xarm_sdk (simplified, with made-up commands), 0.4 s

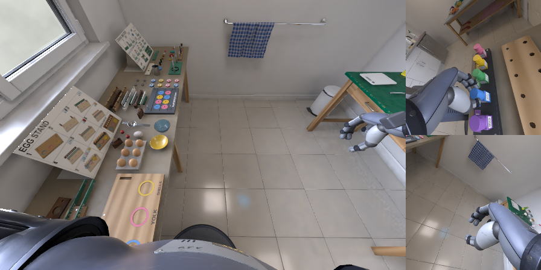R 439 -381 1162, 0 0 -100, 100 0 0, 29, tips 15 25 124, 23 69 125, 6 69 125, -10 40 66, -22 39 59. L -165 233 869, -1 1 -100, 85 52 -1, 18, tips 15 -29 124, 24 -62 125, 5 -62 125, -10 -42 56, -22 -42 51. Base. Head 9 53. Camera 124 12 1523, 60 9 -79, 15 -99 0
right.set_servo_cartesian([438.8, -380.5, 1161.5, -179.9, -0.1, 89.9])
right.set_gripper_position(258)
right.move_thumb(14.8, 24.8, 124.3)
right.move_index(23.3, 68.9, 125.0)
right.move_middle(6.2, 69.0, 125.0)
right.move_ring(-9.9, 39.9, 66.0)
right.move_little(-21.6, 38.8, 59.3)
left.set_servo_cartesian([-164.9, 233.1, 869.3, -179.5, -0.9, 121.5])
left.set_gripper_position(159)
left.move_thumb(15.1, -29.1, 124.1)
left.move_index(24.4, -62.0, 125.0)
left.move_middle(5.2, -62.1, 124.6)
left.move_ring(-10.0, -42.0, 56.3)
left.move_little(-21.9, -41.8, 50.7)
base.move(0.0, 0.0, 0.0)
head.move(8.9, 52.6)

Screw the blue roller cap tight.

right.set_servo_cartesian([438.8, -380.6, 1161.4, -179.9, -0.2, 90.0])
right.move_thumb(14.6, 24.8, 124.3)
right.move_index(23.4, 68.7, 124.9)
right.move_middle(6.2, 69.1, 124.9)
right.move_ring(-9.9, 40.0, 65.6)
right.move_little(-21.5, 38.8, 59.3)
left.set_servo_cartesian([-166.0, 234.5, 869.3, -179.5, -0.9, 118.9])
left.set_gripper_position(30)
left.move_thumb(16.0, -48.1, 118.1)
left.move_index(22.4, -51.9, 121.5)
left.move_middle(5.7, -53.1, 121.1)
left.move_ring(-10.2, -43.5, 55.6)
left.move_little(-21.5, -41.6, 51.0)
base.move(-0.1, 0.0, 0.0)
